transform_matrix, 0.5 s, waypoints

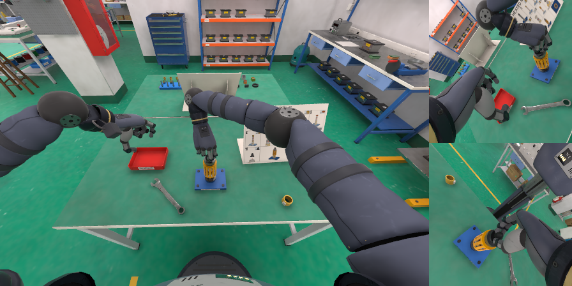R 499 20 205, -1 1 -100, -95 -33 0, 12, tips 17 34 124, 24 60 125, 7 61 125, -11 43 56, -22 42 51. L 467 239 308, 0 0 -100, -87 49 0, 38, tips 15 -10 114, 15 -83 115, 7 -44 74, -10 -40 66, -21 -39 60. Base. Head 0 48. Camera 130 1 684, 67 0 -74, 0 -100 0
right matrix: 0.326 -0.945 -0.006 0.499 -0.945 -0.326 0.005 0.020 -0.007 0.004 -1.000 0.205; gripper: 0.012; thumb: 0.017 0.034 0.124; index: 0.024 0.060 0.125; middle: 0.007 0.061 0.125; ring: -0.011 0.043 0.056; little: -0.022 0.042 0.051
left matrix: -0.492 -0.870 0.003 0.467 -0.870 0.492 0.002 0.239 -0.003 -0.002 -1.000 0.308; gripper: 0.038; thumb: 0.015 -0.010 0.114; index: 0.015 -0.083 0.115; middle: 0.007 -0.044 0.074; ring: -0.010 -0.040 0.066; little: -0.021 -0.039 0.060
base: 0.000 0.000 0.000
head: 0.001 0.837

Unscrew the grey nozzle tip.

right matrix: 0.349 -0.937 -0.006 0.497 -0.937 -0.349 -0.005 0.021 0.003 0.007 -1.000 0.205; gripper: 0.029; thumb: 0.016 0.024 0.124; index: 0.024 0.068 0.125; middle: 0.007 0.069 0.125; ring: -0.011 0.042 0.059; little: -0.022 0.040 0.053
left matrix: -0.493 -0.870 0.004 0.466 -0.870 0.493 0.001 0.239 -0.003 -0.003 -1.000 0.309; ring: -0.010 -0.040 0.065
